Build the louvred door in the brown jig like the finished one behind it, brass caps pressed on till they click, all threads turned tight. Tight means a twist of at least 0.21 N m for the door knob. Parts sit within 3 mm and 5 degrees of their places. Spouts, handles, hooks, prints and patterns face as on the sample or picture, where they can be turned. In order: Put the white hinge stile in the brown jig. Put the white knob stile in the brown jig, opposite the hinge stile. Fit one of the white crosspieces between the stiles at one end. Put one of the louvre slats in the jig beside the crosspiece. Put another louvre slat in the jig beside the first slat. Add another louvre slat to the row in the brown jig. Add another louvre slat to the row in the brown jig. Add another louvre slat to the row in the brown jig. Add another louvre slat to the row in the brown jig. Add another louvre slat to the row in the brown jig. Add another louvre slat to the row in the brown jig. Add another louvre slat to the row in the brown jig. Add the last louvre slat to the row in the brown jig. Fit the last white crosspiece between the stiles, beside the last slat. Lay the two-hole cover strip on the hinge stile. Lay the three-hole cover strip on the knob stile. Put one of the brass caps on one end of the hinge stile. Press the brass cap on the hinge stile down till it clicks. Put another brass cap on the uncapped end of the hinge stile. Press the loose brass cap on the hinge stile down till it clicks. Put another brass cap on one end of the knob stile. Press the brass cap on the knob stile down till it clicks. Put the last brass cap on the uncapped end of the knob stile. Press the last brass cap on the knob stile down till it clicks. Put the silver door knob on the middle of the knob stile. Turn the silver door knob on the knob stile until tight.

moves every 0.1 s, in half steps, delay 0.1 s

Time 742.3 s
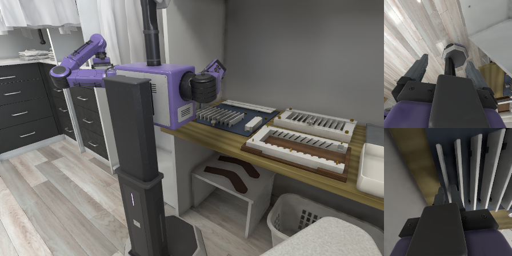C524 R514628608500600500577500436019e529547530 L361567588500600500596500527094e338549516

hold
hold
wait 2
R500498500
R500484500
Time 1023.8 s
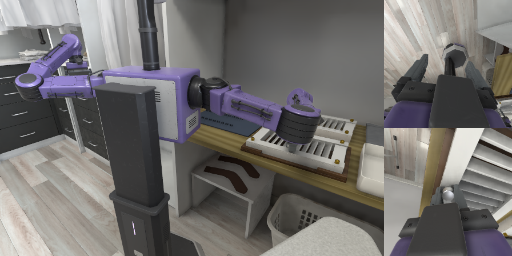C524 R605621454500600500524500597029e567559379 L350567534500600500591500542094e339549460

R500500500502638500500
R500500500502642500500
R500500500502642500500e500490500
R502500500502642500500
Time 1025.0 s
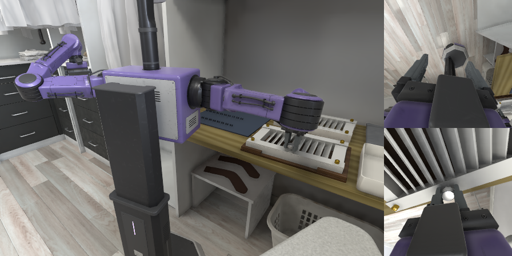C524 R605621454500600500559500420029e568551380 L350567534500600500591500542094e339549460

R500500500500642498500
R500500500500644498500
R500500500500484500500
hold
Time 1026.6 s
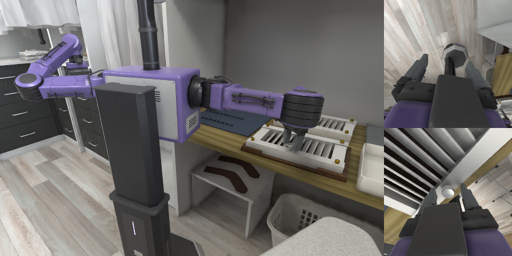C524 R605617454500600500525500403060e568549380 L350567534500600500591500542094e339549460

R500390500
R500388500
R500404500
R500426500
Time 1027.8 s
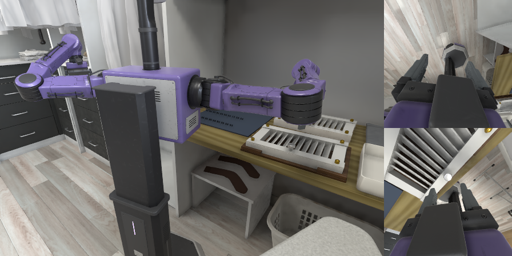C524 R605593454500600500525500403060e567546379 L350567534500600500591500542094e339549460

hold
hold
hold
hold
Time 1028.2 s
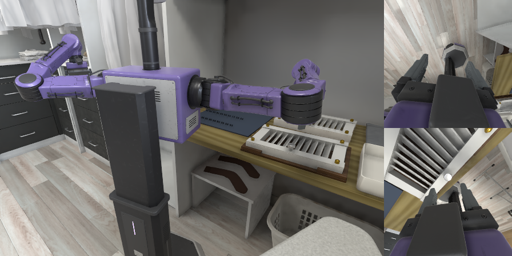C524 R605593454500600500525500403060e567546379 L350567534500600500591500542094e339549460

done
